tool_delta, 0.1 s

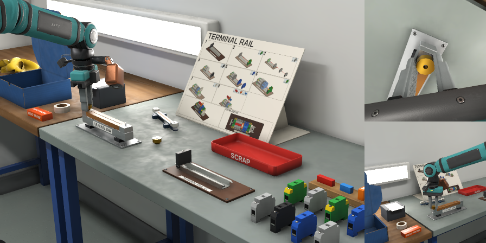R -322 563 1850, 0 100 0, 26 0 97, 25. Camera 635, -1 32 95, 100 3 0

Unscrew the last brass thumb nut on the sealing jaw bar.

R500500500500500424475
